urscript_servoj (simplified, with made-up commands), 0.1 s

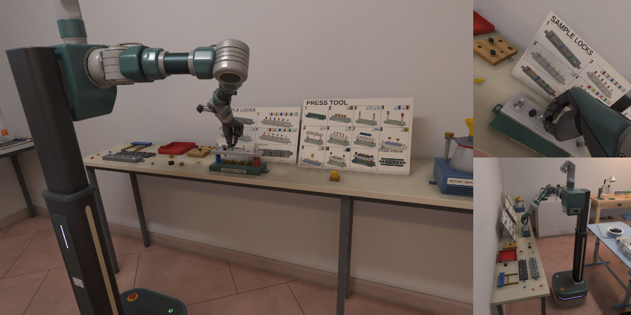R joints 85 81 -115 119 -145 41 -113, 465 -311 121, 1 2 -100, 100 -2 1, 7, tips 15 35 124, 25 55 126, 6 58 125, -10 43 56, -22 42 51. Torso joints 774. Base. Camera -623 -864 457, 85 42 -31, 42 -91 -8
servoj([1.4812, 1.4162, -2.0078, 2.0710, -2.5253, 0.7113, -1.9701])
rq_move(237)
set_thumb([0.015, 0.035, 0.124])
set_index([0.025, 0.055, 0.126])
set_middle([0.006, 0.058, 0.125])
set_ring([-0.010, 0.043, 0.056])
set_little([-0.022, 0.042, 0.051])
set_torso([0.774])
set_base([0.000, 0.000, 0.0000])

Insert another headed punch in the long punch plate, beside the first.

servoj([1.4645, 1.4086, -2.0099, 2.0633, -2.5501, 0.7019, -1.9490])
rq_move(255)
set_thumb([0.018, 0.049, 0.120])
set_index([0.023, 0.048, 0.123])
set_middle([0.006, 0.052, 0.122])
set_ring([-0.011, 0.042, 0.056])
set_little([-0.021, 0.041, 0.051])
set_base([0.000, 0.000, 0.0001])
